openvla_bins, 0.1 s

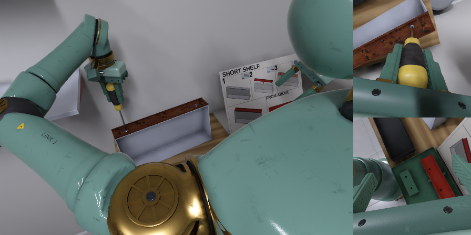R 375 -86 702, -61 62 50, -5 -65 75, 110. L -199 -63 670, 7 75 66, -97 -10 23, 29. Base. Camera 1568, -7 -75 -66

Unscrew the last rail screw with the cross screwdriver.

128 128 128 128 128 128 255 128 128 128 132 160 157 0 128 128 128
